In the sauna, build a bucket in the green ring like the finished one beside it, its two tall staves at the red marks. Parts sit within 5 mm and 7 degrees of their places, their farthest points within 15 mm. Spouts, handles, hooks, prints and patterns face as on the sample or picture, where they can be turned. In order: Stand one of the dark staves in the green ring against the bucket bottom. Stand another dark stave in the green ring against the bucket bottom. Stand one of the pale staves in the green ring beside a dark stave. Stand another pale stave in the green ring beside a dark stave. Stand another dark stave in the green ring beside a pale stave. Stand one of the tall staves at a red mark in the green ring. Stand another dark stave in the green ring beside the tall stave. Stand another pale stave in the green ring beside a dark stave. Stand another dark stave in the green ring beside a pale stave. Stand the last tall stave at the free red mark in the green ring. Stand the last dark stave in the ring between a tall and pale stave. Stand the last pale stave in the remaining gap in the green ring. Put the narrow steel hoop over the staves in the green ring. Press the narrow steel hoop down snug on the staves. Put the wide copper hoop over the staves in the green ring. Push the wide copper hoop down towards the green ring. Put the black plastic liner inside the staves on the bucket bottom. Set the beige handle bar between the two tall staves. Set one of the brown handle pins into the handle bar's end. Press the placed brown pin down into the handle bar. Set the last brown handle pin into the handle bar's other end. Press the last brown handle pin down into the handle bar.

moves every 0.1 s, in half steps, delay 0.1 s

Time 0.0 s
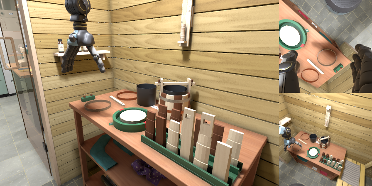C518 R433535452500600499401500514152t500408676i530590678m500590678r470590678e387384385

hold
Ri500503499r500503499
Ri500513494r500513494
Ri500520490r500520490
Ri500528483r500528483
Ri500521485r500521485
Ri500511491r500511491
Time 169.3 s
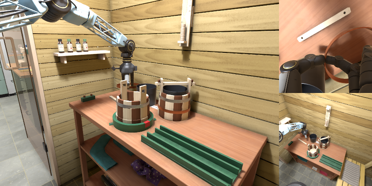C518 R480580523500600500496500600000t500487657i530608670m500507659r470598675e410467443

R500426500
R500426500
R498426500500502500500
R503422496500508500500
R504422488500518500500
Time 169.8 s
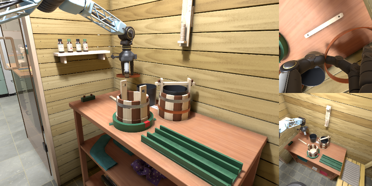C518 R480561523500600500498500600000t500487657i530608670m500507659r470594676e407457440

R509426477500540500500
R513436465500560500500
R516458458500572500500
R516478456500574500500
R518490456500576500500e482482496
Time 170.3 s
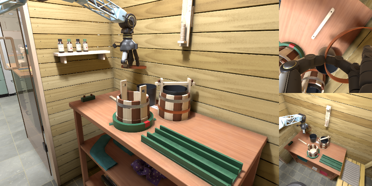C518 R483546515500600500542500591000t500487657i530608670m500507659r470594676e404447436

R518494454500578500500e482484498
R516496454500578500500e484484498
R516494456500576500500e484484498
R518496454500576500500e486488500
R518496456500576500500
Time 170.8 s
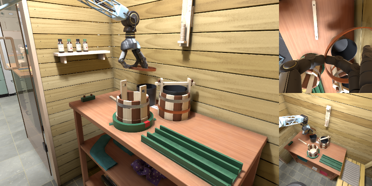C518 R487544503500600500590501543000t500487657i530608670m500507659r470594676e400443435

R516496456500578498500
R516494454500578498500
R518496454498576500500
R518496454500576500500
R518496456500576500500e485502506
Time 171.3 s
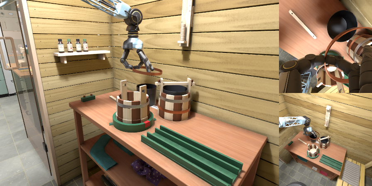C518 R492543492499600500597501475000t500487657i530608670m500507659r470594676e397440435

R514494455498578498500e485504508
R516494456498578498500e489502507
R518496454498578500500e491502505
R518494454500576500500e493506507
R516496456500576500500
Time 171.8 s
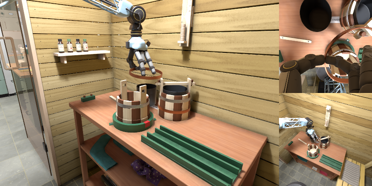C518 R497542480500600500558500418000t500487657i530608670m500507659r470594676e395440436

R516496456498576500500
R518496452498578500500
R518498454498578500500
R516496454498576500500
R516494456498576500500e496514512
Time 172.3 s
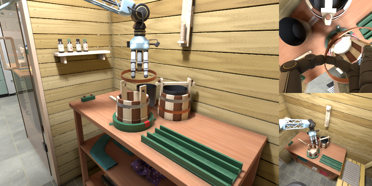C518 R501542468500600500492500400000t500487657i530608670m500507659r470594676e394442437

R518496454498578500500e498518512
R518500456498576500500e500520512
R516506458498572500500e505520511
R510516469500552500500e505518511
R506528483498528500500
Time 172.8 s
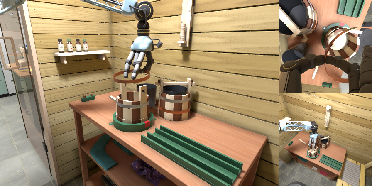C518 R505542457500600500432500427000t500487657i530608670m500507659r470594676e394445440

R503522492498510500500
R500510498
hold
R498498500500500502500
hold
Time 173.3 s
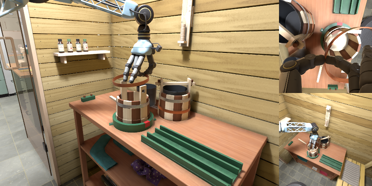C518 R506545456500600500427500432000t500487657i530608670m500507659r470594676e394448441

hold
R495502507500488500500
R492506513500476500500
R487510519500466498500
R487514519502464498500
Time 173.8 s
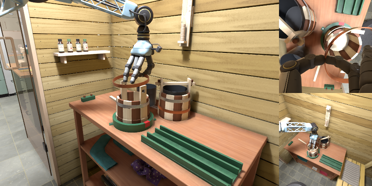C518 R505546457500600500434500425000t500487657i530608670m500507659r470594676e394447441

R490528513502476498500
R497542504502490498500
R500552500502498498500
R498550500504500499500e503520508
R498542500
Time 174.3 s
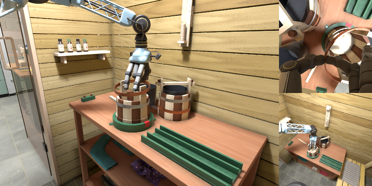C518 R503556460502600502446503416000t500487657i530608670m500507659r470594676e394448441

R498534500502500498500
R500520500
hold
hold
hold
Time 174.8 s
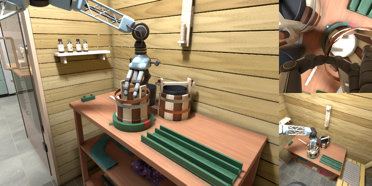C518 R503562460503600504446505416000t500487657i530608670m500507659r470594676e394451443

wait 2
R500504500
R500508500
R500512500
R500510500
R500510500
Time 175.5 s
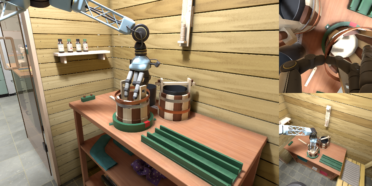C518 R503564460503600504446505416000t500487657i530608670m500507659r470594676e395452443

R500510500
R500512500
R500510500500500500500
R500506502
R501502504
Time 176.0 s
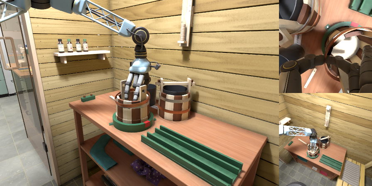C518 R503567460503600504446505416000t500487657i530608670m500507659r470594676e395453443

R501500504
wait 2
Rt500509495m500485490
R500500500500500500500t500503499m500494497
Rt500499500m500499500
Rm500501500
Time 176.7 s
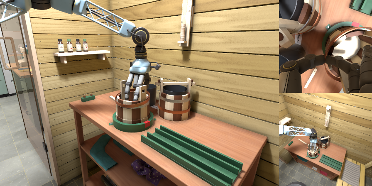C518 R504567461503600504446505416000t500487657i530608670m500507659r470594676e396453444

Rt500499499
Rt500499499m500501499
Rt500497500i500501499m500503500r500502499
Rt500492501i500506496m500509500r500511495
Rt500489500i500511492m500513500r500520489
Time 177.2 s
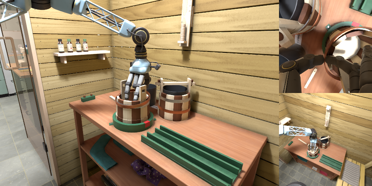C518 R504567461503600504446505416001t500485657i530608671m500509659r470595676e396453444

Rt500491501i500510493m500514501
Rt500495501r500515490
Rt500499501i500506495r500511492
R500498500i500506494m500503501r500509493
R500490500i500507494r500506495
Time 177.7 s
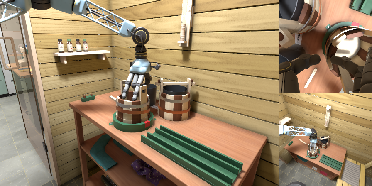C518 R504567461503600504446505416025t500475658i530618663m500523660r470618662e396453444

R500484500
R498486500m500499500
Rm500498500r500501499
R500498500
hold
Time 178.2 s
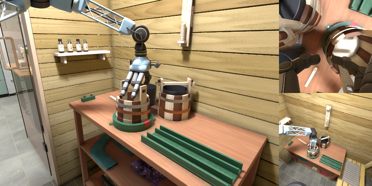C518 R504565461503600504446505416025t500475658i530625657m500524660r470624657e395452443

Rm500499500
hold
R497492496
R490478487502502498500
R474474468504508497500e465462493
R452480447509514493500e447448489
R439494429511518491500
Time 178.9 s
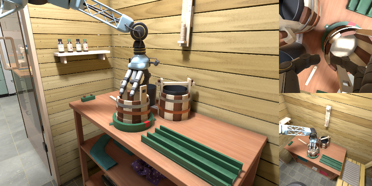C518 R501561458504600506444507417024t500475658i530625657m500523660r470624657e392448442

R432506420511520491500
R432510418509520491500
R432514422509520491500e453446472
R440510432507518493500e461456475
R456508448505514495500e474468480
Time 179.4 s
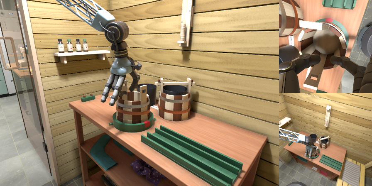C518 R485563438514598515432521429024t500475658i530625657m500523660r470624657e378431435

R476506471e485482488
R489504489500502500500e494494497
Re498502502
hold
R500498500500500500500
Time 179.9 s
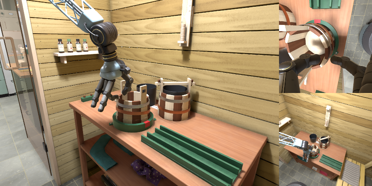C518 R478564431518597516429524434024t500475658i530625657m500523660r470624657e375427432

R500508500
R500528500
R502546500
R502554500
R502546500
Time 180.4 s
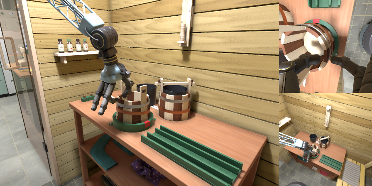C518 R479569431518597516429524434024t500475658i530625657m500523660r470624657e377429433

R502532502e512522516
R503516504
hold
hold
hold
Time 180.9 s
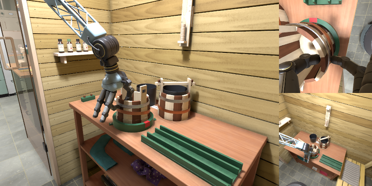C518 R479576432518597516429524434024t500475658i530625657m500523660r470624657e380434436

hold
R500502500
R500506500
R500510500
R500512500
R500512500
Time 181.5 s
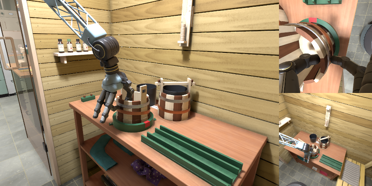C518 R479577432518597516429524434024t500475658i530625657m500523660r470624657e381434436

R500510500
R498510500
R498510500
R500512500
R500514500
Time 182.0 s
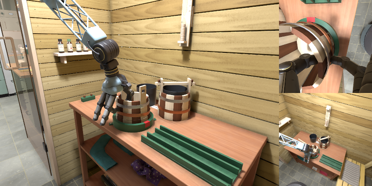C518 R479580431518597516429524434024t500475658i530625657m500522659r470624657e382435437

R500514502
R500514500
R500510500
R500510500
R500512500
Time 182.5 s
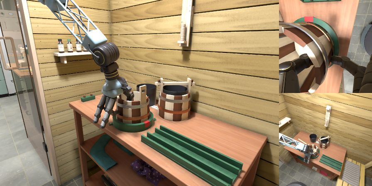C518 R479583431518597516429524434024t500475658i530625657m500523660r470624657e384437438

R500512498
R500512498
R500512500
R500512500
Rm500503504
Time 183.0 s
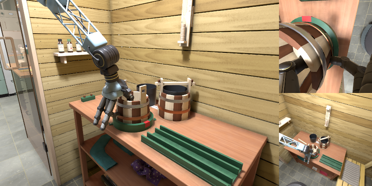C518 R479585431518597516429524434022t500475658i530625657m500520657r470624657e385438439

R502508502m500504505
Rm500505506
Rm500506506
R500502500m500507507
R496494497e492498499
R495482495m500508507
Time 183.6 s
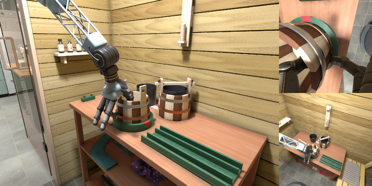C518 R479585431518597516429524434021t500475658i530625657m500520659r470624657e385438438

R493466495
R495444495m500502501
R499426496500502500500m500497497
R500416500m500496496e461454475
R500412500e459458474
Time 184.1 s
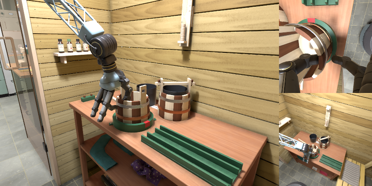C518 R478572430518597516428524435026t500475658i530625657m500525662r470624657e379431434

R501410504500498500500e459460474
R506410513500494500500e465466477
R518422535497486504500e479482487
R530444564493476505500e503506504
R541466588493468505500e526526520
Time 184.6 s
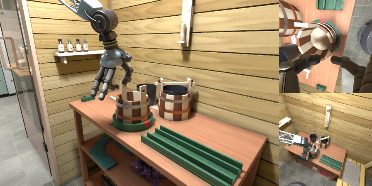C518 R479551435516597517432523430025t500475658i530625657m500523660r470624657e370422428

R547482601493462505500e539538527
R549490601493460505500e549546529
R549492605491460505500e553550527
R549490605493460505500e555552525
R547492605494460503500
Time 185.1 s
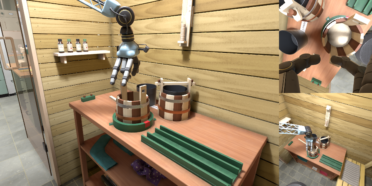C518 R491546460506599512459513410025t500475658i530625657m500523660r470624657e380432435

R547492603494460503500
R547492605494460501500
R545492601494462501500
R542494592494464499500
R539496584494468499500
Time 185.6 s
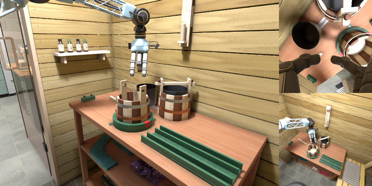C518 R503544487500600505492505400025t500475658i530625657m500523660r470624657e396448440

R536508579496470499500e566576507
R534522575496472499500
R528544562498476500500
R520564545500482500500
R512572528502490500500
